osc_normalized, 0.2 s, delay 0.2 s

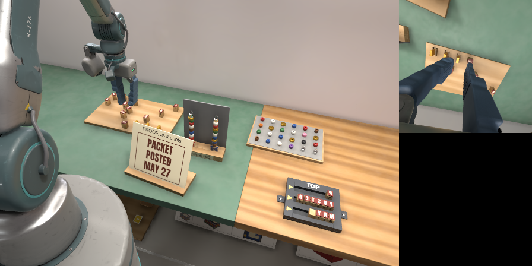R 549 -34 145, -1 -1 -100, 31 95 -1, 26. Base. Camera -249 -298 686, 76 0 -65, 2 -100 2

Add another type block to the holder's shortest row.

[0.034, 0.031, -0.127, 0.001, -0.003, 0.031, 0.42, 0.000, 0.000, 0.000]
